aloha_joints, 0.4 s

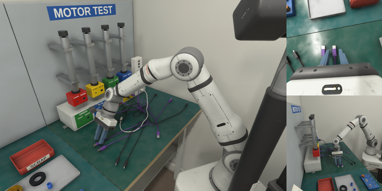R joints -47 31 97 39 49 -96, 385 501 30, -24 44 -87, 89 46 -1, 30. Torso joints 329. Base. Camera -269 484 616, 83 -26 -49, -30 -95 0
[-0.818, 0.539, 1.699, 0.682, 0.848, -1.681, 0.27, 0.329, 0.000, 0.000, 0.000]

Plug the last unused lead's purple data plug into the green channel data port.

[-0.820, 0.552, 1.718, 0.709, 0.811, -1.709, 0.27, 0.329, 0.000, 0.000, 0.000]
